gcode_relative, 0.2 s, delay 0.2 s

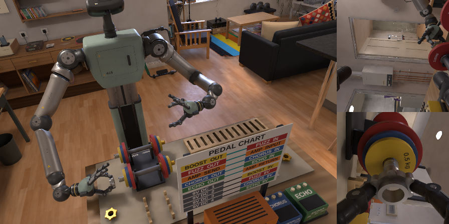R 566 -177 97, 15 99 7, -32 -2 95, 39, tips 0 -29 144, 23 81 144, 0 28 146, -23 80 144. L 437 186 290, 19 -98 4, 2 -4 -100, 100, tips 0 60 145, 23 -102 129, 0 -58 146, -23 -102 129. Base. Camera 1323 -58 980, -78 20 -59, 31 95 -8

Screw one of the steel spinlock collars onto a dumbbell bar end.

T1 G91 G1 X0.1 Y7.6 Z0.1 A0.0 B0.0 C0.0 S24.7
T2 G91 G1 X0.0 Y0.0 Z0.0 A0.0 B0.0 C0.0 S100.2
